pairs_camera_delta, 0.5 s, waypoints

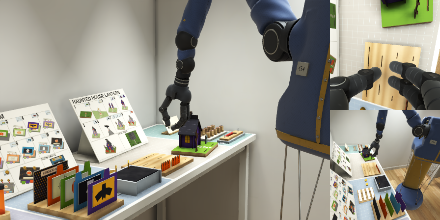R 29 57 2068, -20 92 35, 86 34 -39, 12, tips 0 -18 176, 15 17 178, -15 17 178. Base. Camera 551, 0 -99 -17

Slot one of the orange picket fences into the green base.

position x=+11 y=+83 z=-77 rotation rx=-12.6 ry=+4.3 rz=-14.5 grip=-1 thumb thumb_x=+0 thumb_y=+1 thumb_z=+0 middle middle_x=+0 middle_y=+0 middle_z=+0 | base forward=+0 left=+0 turn_left=+0.0
